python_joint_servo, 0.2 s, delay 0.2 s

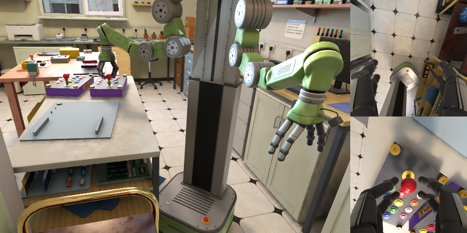R joints 89 -22 87 45 126 140 58, 85 -607 116, -1 -2 -100, 93 -37 0, 42, tips 18 -29 147, 18 29 147, -18 29 147, -18 -29 147. L joints 38 -9 74 53 109 160 -147, 417 462 139, 0 0 -100, 79 -62 0, 126, tips 18 74 147, 18 -74 147, -18 -74 147, -18 74 147. Torso joints 754. Base. Camera 1109 442 494, -80 -45 -41, -50 86 3
right.servo_j([1.556, -0.380, 1.517, 0.786, 2.191, 2.442, 1.016])
right.gripper.move(0.042)
right.move_thumb(0.018, -0.029, 0.147)
right.move_index(0.018, 0.029, 0.147)
right.move_middle(-0.018, 0.029, 0.147)
right.move_ring(-0.018, -0.029, 0.147)
left.servo_j([0.668, -0.164, 1.283, 0.925, 1.908, 2.795, -2.565])
left.gripper.move(0.126)
left.move_thumb(0.018, 0.074, 0.147)
left.move_index(0.018, -0.074, 0.147)
left.move_middle(-0.018, -0.074, 0.147)
left.move_ring(-0.018, 0.074, 0.147)
torso.move(0.754)
base.move(0.000, 0.000, 0.000)

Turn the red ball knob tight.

right.servo_j([1.558, -0.398, 1.576, 0.732, 2.254, 2.400, 0.141])
right.move_ring(-0.018, -0.030, 0.147)
left.servo_j([0.668, -0.172, 1.314, 0.898, 1.918, 2.785, -2.557])
torso.move(0.751)
